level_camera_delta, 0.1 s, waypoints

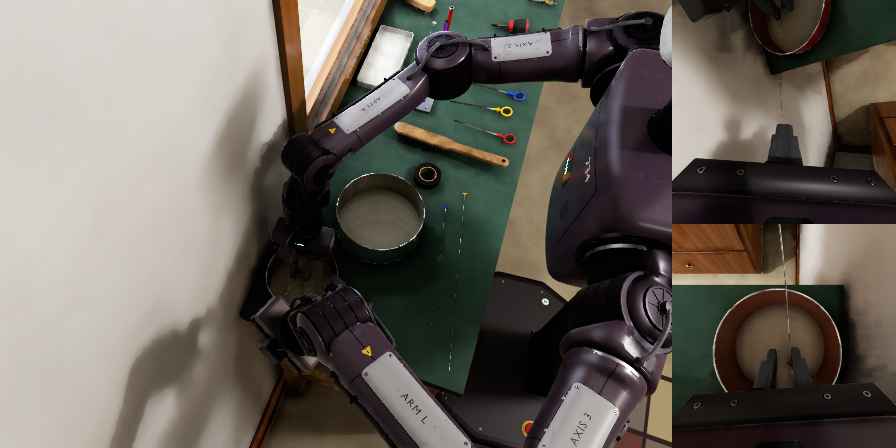R -76 1062 445, -9 95 -31, -97 -1 26, 18. L -116 920 268, -43 89 17, 66 44 -61, 0. Camera 1103, -1 89 46, 100 1 0

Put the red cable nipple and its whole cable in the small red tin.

R506443517499500500500 L500499499500500499500
